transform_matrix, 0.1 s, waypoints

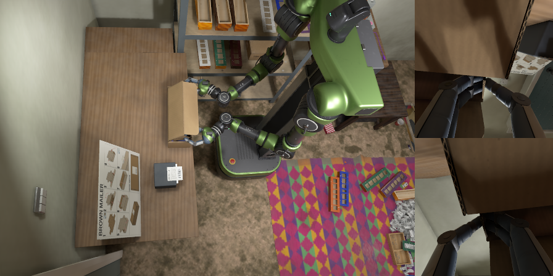R 540 -148 929, 100 -7 6, 6 100 6, 0, tips 0 -7 144, 12 7 146, -12 8 146. L 541 148 924, 100 7 5, -7 100 -6, 0, tips 0 7 144, 12 -7 146, -12 -6 146. Base. Camera 666 625 2367, -15 -30 -94, -99 9 13
right matrix: 0.067 0.065 0.996 0.540 0.055 0.996 -0.069 -0.148 -0.996 0.059 0.063 0.929; gripper: 0.000; thumb: 0.000 -0.007 0.144; index: 0.012 0.007 0.146; middle: -0.012 0.008 0.146
left matrix: 0.056 -0.066 0.996 0.541 -0.054 0.996 0.069 0.148 -0.997 -0.058 0.053 0.924; gripper: 0.000; thumb: 0.000 0.007 0.144; index: 0.012 -0.007 0.146; middle: -0.012 -0.006 0.146
base: 0.000 0.000 0.000

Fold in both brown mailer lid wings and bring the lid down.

right matrix: 0.054 0.060 0.997 0.545 0.053 0.997 -0.063 -0.147 -0.997 0.057 0.050 0.924; thumb: 0.000 0.011 0.134; index: 0.012 -0.008 0.138; middle: -0.012 -0.006 0.139
left matrix: 0.050 -0.070 0.996 0.545 -0.052 0.996 0.072 0.149 -0.997 -0.055 0.046 0.924; thumb: 0.000 -0.011 0.134; index: 0.012 0.006 0.139; middle: -0.012 0.010 0.137
base: -0.002 0.000 0.000
